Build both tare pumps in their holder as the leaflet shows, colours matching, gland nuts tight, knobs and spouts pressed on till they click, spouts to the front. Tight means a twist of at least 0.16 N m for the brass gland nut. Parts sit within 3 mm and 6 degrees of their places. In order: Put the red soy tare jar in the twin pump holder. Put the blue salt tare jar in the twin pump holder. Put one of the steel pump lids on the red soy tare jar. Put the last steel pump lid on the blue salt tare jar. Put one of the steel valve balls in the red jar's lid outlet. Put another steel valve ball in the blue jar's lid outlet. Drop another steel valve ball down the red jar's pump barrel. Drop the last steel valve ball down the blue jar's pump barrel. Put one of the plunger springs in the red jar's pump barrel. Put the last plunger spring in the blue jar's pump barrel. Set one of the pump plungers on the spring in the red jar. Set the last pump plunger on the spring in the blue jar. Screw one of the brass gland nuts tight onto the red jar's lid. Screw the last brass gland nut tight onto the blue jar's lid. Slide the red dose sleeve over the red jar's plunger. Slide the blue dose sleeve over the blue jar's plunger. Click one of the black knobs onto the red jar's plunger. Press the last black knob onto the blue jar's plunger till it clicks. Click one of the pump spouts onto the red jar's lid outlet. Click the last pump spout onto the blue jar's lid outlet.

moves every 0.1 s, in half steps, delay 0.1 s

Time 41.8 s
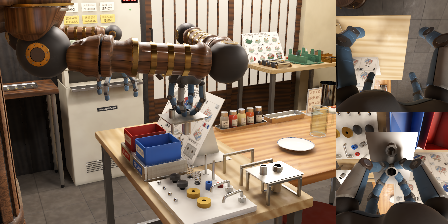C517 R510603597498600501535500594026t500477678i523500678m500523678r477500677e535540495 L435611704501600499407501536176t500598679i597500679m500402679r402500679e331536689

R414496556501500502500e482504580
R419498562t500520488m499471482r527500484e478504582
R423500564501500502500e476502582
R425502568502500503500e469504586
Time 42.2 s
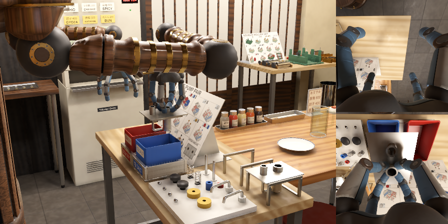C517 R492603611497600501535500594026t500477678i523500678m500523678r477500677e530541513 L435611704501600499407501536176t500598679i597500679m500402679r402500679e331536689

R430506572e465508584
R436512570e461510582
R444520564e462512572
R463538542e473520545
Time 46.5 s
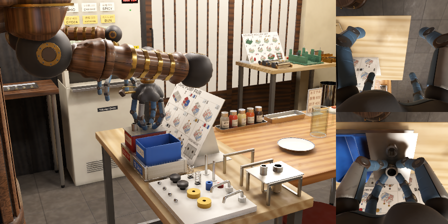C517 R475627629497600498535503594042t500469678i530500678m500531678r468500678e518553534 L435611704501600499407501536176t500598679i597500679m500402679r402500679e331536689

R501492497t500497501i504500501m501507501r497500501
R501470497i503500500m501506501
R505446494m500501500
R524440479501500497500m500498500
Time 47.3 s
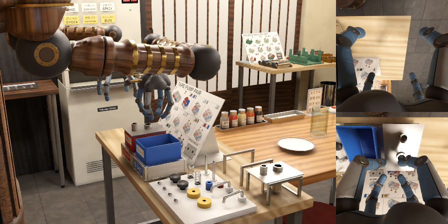C517 R488613621498600499535502594050t500466679i535500679m500536679r465500679e526545521 L435611704501600499407501536176t500598679i597500679m500402679r402500679e331536689

R584494436e528496428
R583498437e524502428
R583500437e521500431
R584502436e517500433
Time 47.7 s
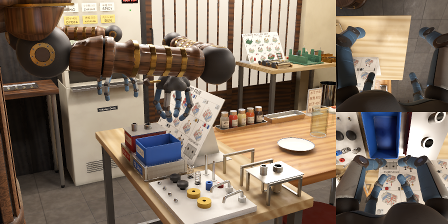C517 R507612607498600499535502594050t500466679i535500679m500535679r465500679e532545504 L435611704501600499407501536176t500598679i597500679m500402679r402500679e331536689

R585504437501500497500e514500432
R585506437e511502434
R583506437e509498438
R583508437e506500445
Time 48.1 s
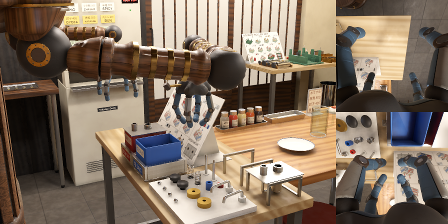C517 R526613594499600499535501594050t500466679i535500679m500535679r465500679e535545488 L435611704501600499407501536176t500598679i597500679m500402679r402500679e331536689

R583510437e503504445
R583510437e502502446
R583510437e501500451
R584512436e500500457
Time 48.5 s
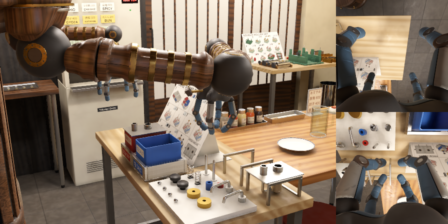C517 R544616580499600499535501594050t500466679i535500679m500535679r465500679e536545475 L435611704501600499407501536176t500598679i597500679m500402679r402500679e331536689

R584512436
R583514437501500497500
R581516438
R583516437e498504475
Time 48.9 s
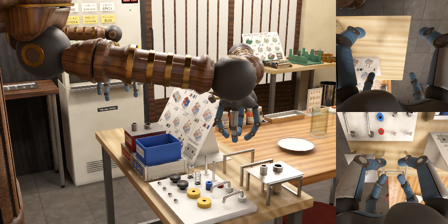C517 R563619567499600500534501594050t500466679i535500679m500535679r465500679e535547465 L435611704501600499407501536176t500598679i597500679m500402679r402500679e331536688

R583518437e498498479
R581520438e497502481
R579520442e497506488
R566522451e497510495
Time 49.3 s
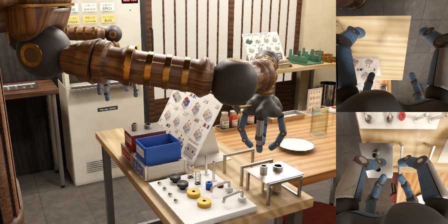C517 R581624554499600500534501594050t500466679i535500679m500535679r465500679e534547460 L435611704501600499407501536176t500598679i597500679m500402679r402500679e331536688

R546520464501500497500e498506497
R521510481e499508503
Re501502504
hold
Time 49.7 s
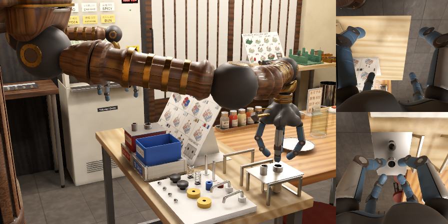C517 R590627548499600500534500594050t500466679i535500679m500535679r465500679e534548459 L435611704501600499407501536176t500598679i597500679m500402679r402500679e331536688

hold
hold
R501504497
R499520496
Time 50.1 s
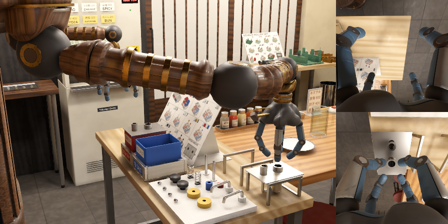C517 R590627548500600500534500594050t500466679i535500679m500535679r465500679e534548459 L435611704501600499407501536176t500598679i597500679m500402679r402500679e331536688

R499538496
R499542496
R499538498
R497528499
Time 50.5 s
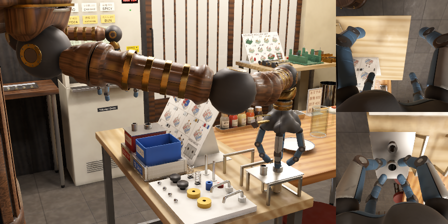C517 R590635547500600500535500594050t500466679i535500679m500535679r465500679e533553460 L435611704501600499407501536176t500598679i597500679m500402679r402500679e331536688

R499518498
R499508496
R498502497
hold
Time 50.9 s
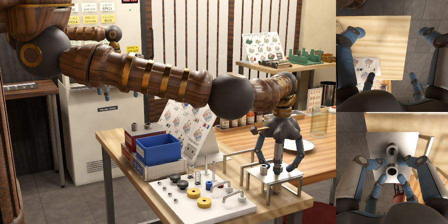C517 R590639547500600500534500594050t500466679i535500679m500535679r465500679e533555461 L435611704501600499407501536176t500598679i597500679m500402679r402500679e331536688

Rt500503500i497500500m500497500r503500500
Rt500509500i492500500m500491500r509500500
Rt500513500i488500500m500488500r512500500
Rt500513500i488500500m500487500r513500500
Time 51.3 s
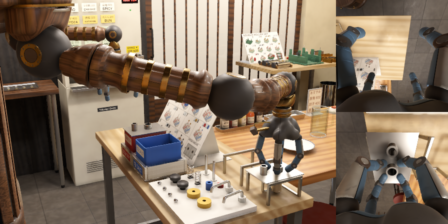C517 R590639547500600500534500594035t500474679i528500679m500528679r472500679e533555460 L435611704501600499407501536176t500598679i597500679m500402679r402500679e331536688

Rt500506500i494500500m500494500r506500500
Rt500503498m500497498r503500498
Rt500511494i487500493m500485492r514500492
Rt500518490i477500486m500475486r524500486
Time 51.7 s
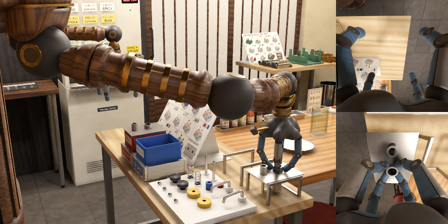C517 R590639547500600500535500594028t500477680i524500680m500525680r476500679e533555460 L435611704501600499407501536176t500598679i597500679m500402679r402500679e331536688

Rt500522487i470500481m500469481r530500481
Rt500523486i470500480m500468480r531500480
hold
Rm500468480
R499492498
R499476498e504486507
R501454497e507472503
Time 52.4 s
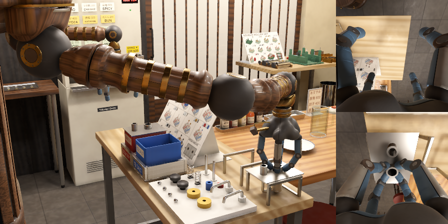C517 R590637547500600500535500594026t500478679i523500679m500524679r477500679e533554460 L435611704501600499407501536176t500598679i597500679m500402679r402500679e331536688

R499426496e508464502
R494402499e508456502
R483400507e506452498
R467412515e506458501
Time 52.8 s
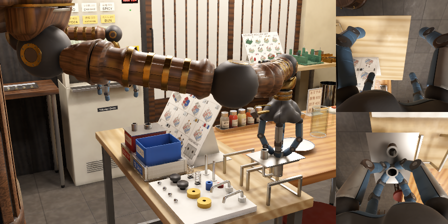C517 R589619548501600500535500594026t500478679i523500679m500524679r477500679e534544458 L435611704501600499407501536176t500598679i597500679m500402679r402500679e331536688

R440432526499500503500e504474507
R419448538e503480508
R409462545e504486517
R405470545501500504500e503492519
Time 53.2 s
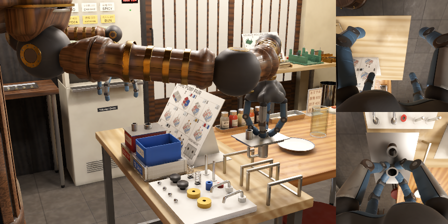C517 R573608556500600500535500594026t500478679i523500679m500524679r477500679e535539458 L435611704501600499407501536176t500598679i597500679m500402679r402500679e331536688

R403476546e503500522
R403482546e504500527
R403484546e505500535
R403486546502500503500e504504538
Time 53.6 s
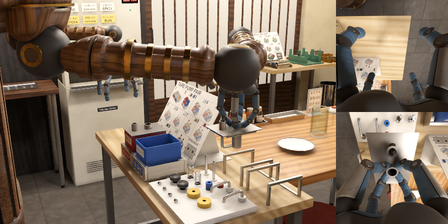C517 R552604567499600500535500594026t500478679i523500679m500524679r477500679e536538463 L435611704501600499407501536176t500598679i597500679m500402679r402500679e331536688

R402488547e504504541
R402490547501500504500e503504551
R403494546e503504554
R403496546e501510555
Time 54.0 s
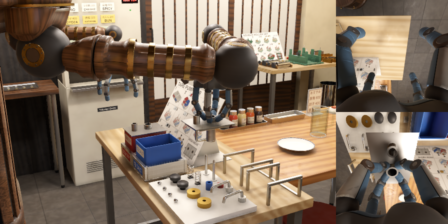C517 R531602577498600501535500594026t500478679i523500679m500524679r477500679e536539472 L435611704501600499407501536176t500598679i597500679m500402679r402500679e331536688

R403496546e500508560
R403498546502500503500e498504564
R402502545
R402506545
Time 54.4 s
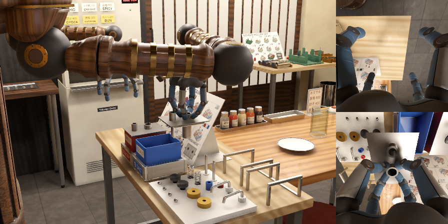C517 R509603588497600502535500594026t500478679i523500679m500524679r477500679e536540486 L435611704501600499407501536176t500598679i597500679m500402679r402500679e331536689

R407512544
R414520541501500504500e487516567
R440536526e489524544
R469554511e492534517
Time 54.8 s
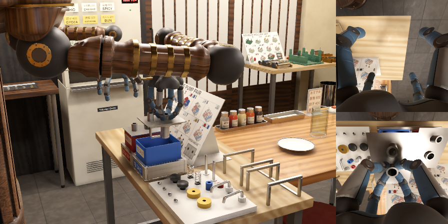C517 R492609597496600501535500594026t500478679i523500679m500524679r477500679e533544499 L435611704501600499407501536176t500598679i597500679m500402679r402500679e331536689

R488562501e493540504
R498556497m499468479r530499481e494534499
R499534496
hold
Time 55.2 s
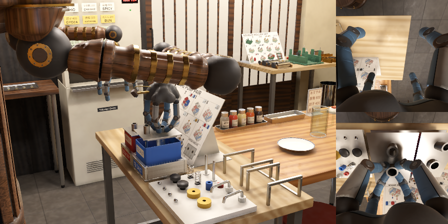C517 R490621597495600502535500594026t500478679i523500679m500524679r477500679e532551499 L435611704501600499407501536176t500598679i597500679m500402679r402500679e331536689

hold
hold
R498506497
R497514495499498503500
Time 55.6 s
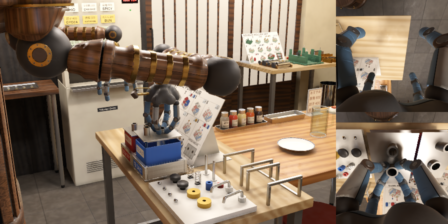C517 R490622597495600502535500594026t500478679i523500678m500524679r477500679e532551499 L435611704501600499407501536176t500598679i597500679m500402679r402500679e331536689

R498516497
R501510497
R504504495
R507498493
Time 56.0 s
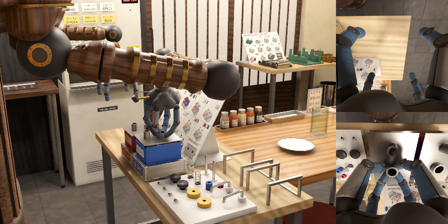C517 R491625597494600501534501594026t500478679i523500678m500524679r477500679e532553498 L435611704501600499407501536176t500598679i597500679m500402679r402500679e331536689

R504498495499500498500
R499500498498500497500
R496502498498500497500
R494502499498500494500
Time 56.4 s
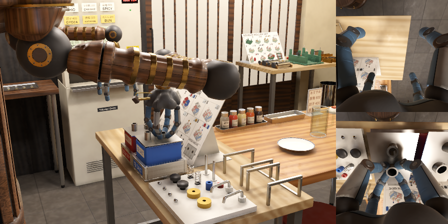C517 R491626597496600500534501594026t500478679i523500678m500524679r477500679e532553499 L435611704501600499407501536176t500598679i597500679m500402679r402500679e331536689

R494504499i470499481m500468480
R494506499499500498500
hold
hold
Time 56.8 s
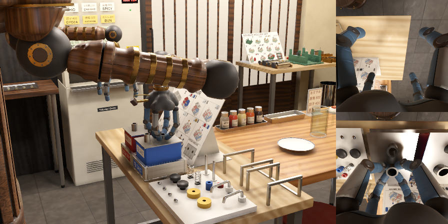C517 R490627597499600499534501594026t500478679i523500679m500524679r477500679e531553501 L435611704501600499407501536176t500598679i597500679m500402679r402500679e331536689

hold
R498502497500500500500t500512494i484499492m500483491r516500492
Rt500501500i499500500m500499500r501500500
Rt500499500i501500500m500501500r499500500
R499502498t500498500i501500500m500501500r499500500
Rt500498499i502500499m500502499r499500499
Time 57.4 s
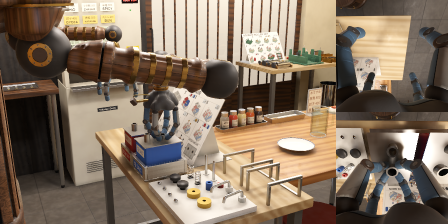C517 R490627597499600499534501594030t500476680i525500679m500526679r475500679e531553501 L435611704501600499407501536176t500598679i597500679m500402679r402500679e331536689

Rt500498499i502500499r498500499
Rt500491500i509500500m500509500r491500500
Rt500490499i507500500m500510500r489500500
R498500497t500490500m500511501r489500501
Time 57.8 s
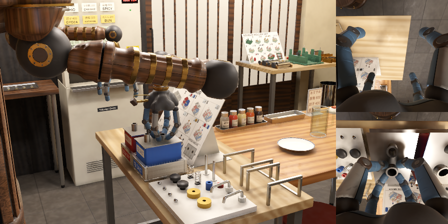C517 R490627597499600499534501594043t500469679i531500679m500531678r469500678e531553501 L435611704501600499407501536176t500598679i597500679m500402679r402500679e331536689

Rt500495500
R501492497t500501500m500505501r495501501
R501480497t500503500e502484506
R499470498m500498500r502500500
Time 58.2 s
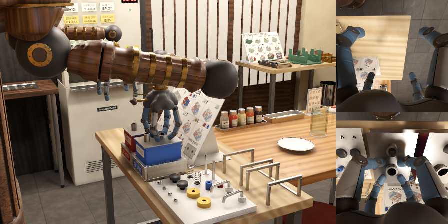C517 R490625597499600499534501594052t500466678i533500679m500538679r462500679e532552501 L435611704501600499407501536176t500598679i597500679m500402679r402500679e331536689

R498468497m500495500r505500500
R498478497
hold
hold
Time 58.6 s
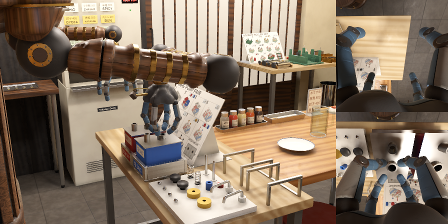C517 R490621597499600499534501594047t500467678i533500679m500533679r467500679e532549501 L435611704501600499407501536176t500598679i597500679m500402679r402500679e331536689

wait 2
Rt500500501i501500501
Rt500489504i516500505m500511504r484500505
Rt500465507i550500507m500535507r450500507
Rt500444504i580500497m500560503r420500497
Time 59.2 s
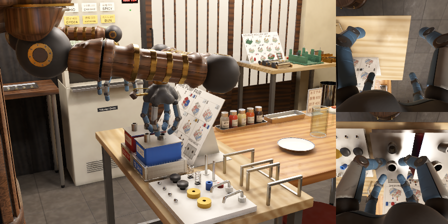C517 R490621597498600499534501594073t500453683i551500685m500546683r449500684e532549502 L435611704501600499407501536176t500598679i597500679m500402679r402500679e331536689

Rt500441497i586500480m500563496r414500480
Rt500460494m500544493
Rt500477494i529500484
Ri516500489r484500489
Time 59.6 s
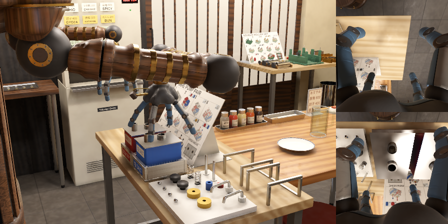C517 R490621597498600499534501594195t500393680i635500666m500607680r366500666e532549502 L435611704501600499407501536176t500598679i597500679m500402679r402500679e331536689

Ri511500491r489500491
Rt500500499
R500496493500498500500t500507500m500498500r497500497
R500488476502486499500t500513500m500492500r496500496
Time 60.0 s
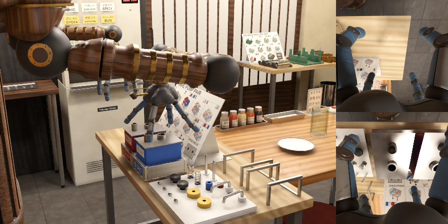C517 R490621597498600499534502594195t500391679i645500658m500609679r359500662e532549501 L435611704501600499407501536176t500598679i597500679m500402679r402500679e331536689

R501478456502474499500t500513500m500489500
R501474441502470499500t500510500m500489500
R503476437502468499500t500506500m500489499e512480446
R502482436502466499500t500504500m500489499e509482446
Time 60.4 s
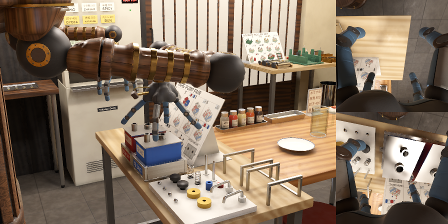C517 R491616586500600501512499599168t500406679i646500658m500594679r359500662e535546490 L435611704501600499407501536176t500598679i597500679m500402679r402500679e331536689

R502484436502466499500t500504500m500489500e506486445
R502488436502468499500t500506500m500488500e506488438
R502492436500468500500t500508500m500487500
R504500435499466498500t500508500m500488500
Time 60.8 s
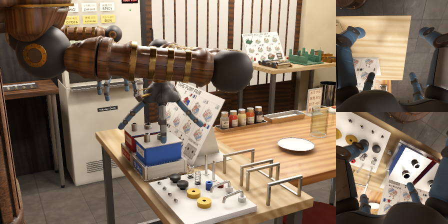C517 R492614572500600503487498599146t500413679i646500658m500579679r359500662e536543476 L435611704501600499407502536176t500598679i597500679m500402679r402500679e331536689

R504506435501466497500t500508500m500488500
R502514436501468497500t500508500m500488500
R502522438501468497500t500508500m500488500e494496441
R501532444501466497500t500508500m500488500e492502445
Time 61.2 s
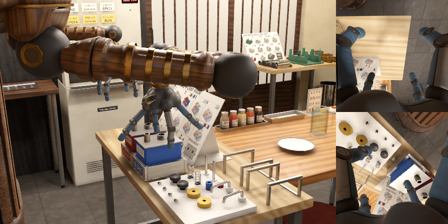C517 R493617559502600504461497592122t500423679i646500658m500565679r359500662e535543461 L435611704501600499407502536176t500598679i597500679m500402679r402500679e331536689

R502538450501466497500t500508500m500488500e489512452
R501546458499468498500t500511500m500488500e492514457
R501552466501468497500t500512500m500488500e492512467
R501556473501468497500t500512500m500488496
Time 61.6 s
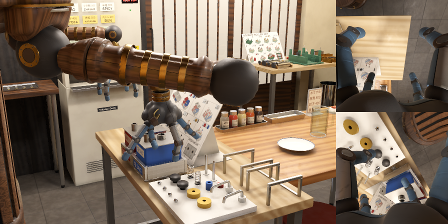C517 R493627550503600505439498579095t500436679i646500657m500551679r359500662e533545451 L435611704501600499407501536176t500598679i597500679m500402679r402500679e331536689

R500558478501468497500t500512500m500488491
R499560484501468497500t500512500m500489488
R499560488502468496500t500512497m500488488
R499556491502470496500t500512492m500489493
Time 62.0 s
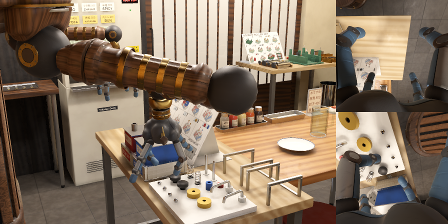C517 R494641546503600506421499561064t500452678i646500657m500535666r359500662e532550448 L435611704501600499407501536176t500598679i597500679m500402679r402500679e331536689

R498548494501474497500t500511490m500491497
R499528496501484497500t500510489m500497499
Rt500513491m500497499
hold
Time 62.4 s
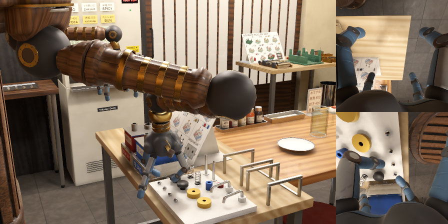C517 R494648546504600507414500550041t500467665i646500657m500528663r359500662e531551449 L435611704501600499407501536176t500598679i597500679m500402679r402500679e331536689

Rt500507498m500496500
Rt500504500m500497500
R499500498t500501501m500499500
Rt500501498i498500502m500493497r496500496
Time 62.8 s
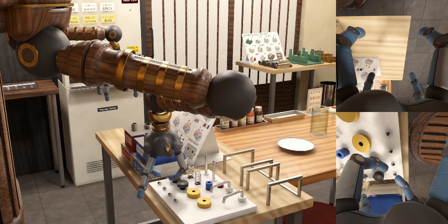C517 R494648546504600507414500551030t500474663i646500657m500524663r359500662e531551449 L435611704501600499407501536176t500598679i597500679m500402679r402500679e331536689

Rt500504500i501500500m500497500r495500495
Rt500503499i500500501m500498499r495500496
Rt500506497i495500504m500494496r497500498
Rt500501500i499500500m500499500r495500495
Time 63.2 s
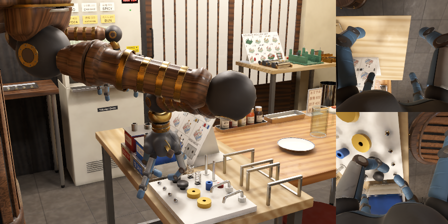C517 R494648546504600507414500551022t500478662i644500659m500520661r358500661e531552449 L435611704501600499407501536176t500598679i597500679m500402679r402500679e331536689

Ri502500498m500502502
hold
hold
hold
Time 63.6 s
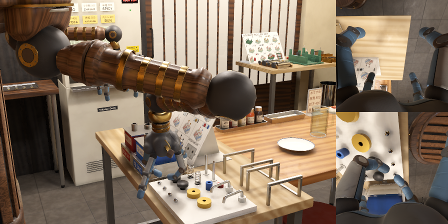C517 R494648546504600507414500551023t500478663i646500657m500522663r355500657e531552449 L435611704501600499407501536176t500598679i597500679m500402679r402500679e331536689

hold
hold
R499500498
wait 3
R499520498
R501540497
R501544497
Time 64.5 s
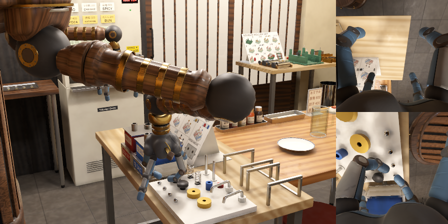C517 R494652546504600507414500551024t500478663i646500657m500522663r354500657e531554449 L435611704501600499407501536176t500598679i597500679m500402679r402500679e331536689

R501538497500500500500
R498528497
R498520497
R499510498
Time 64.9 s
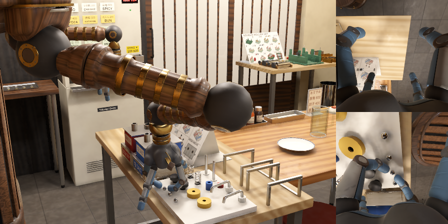C517 R494659546504600507414500550024t500478663i646500657m500522663r354500657e530559449 L435611704501600499407501536176t500598679i597500679m500402679r402500679e331536689

hold
hold
Rt500504500m500495500
hold
Rt500504500
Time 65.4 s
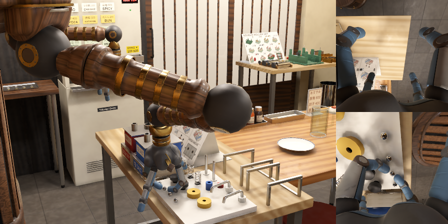C517 R494659546504600507414500551017t500481662i646500657m500518662r354500657e530559450 L435611704501600499407501536176t500598679i597500679m500402679r402500679e331536689

Rt500504500m500495500
Rt500504500
R501502497t500504500m500501500
R501502497t500500499m500499499
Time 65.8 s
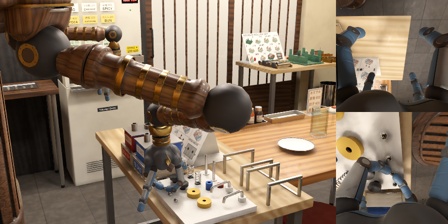C517 R494659546504600507414500550010t500485663i646500657m500516663r354500657e530559450 L435611704501600499407501536176t500598679i597500679m500402679r402500679e331536689

Rt500500499i495500504m500497498r503500503
Ri493500506r504500504
Ri493500506r506500505
Ri494500505r508500506
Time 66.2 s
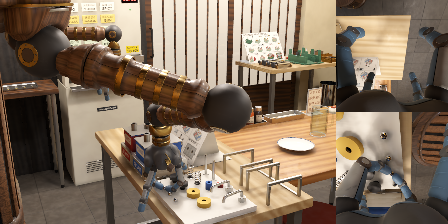C517 R494660546504600507414500551010t500485662i640500662m500515662r358500661e530559450 L435611704501600499407501536176t500598679i597500679m500402679r402500679e331536689

Ri493500505r508500506
Ri494500504r506500505
Ri495500503r505500504
hold
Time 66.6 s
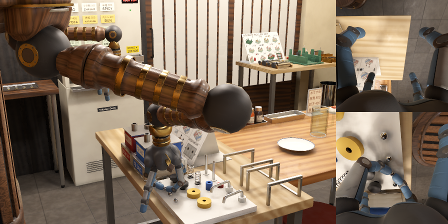C517 R494660546504600507414500551010t500485662i633500667m500515662r366500667e530559450 L435611704501600499407501536176t500598679i597500679m500402679r402500679e331536689

hold
R499486498
R501472497
R501456497
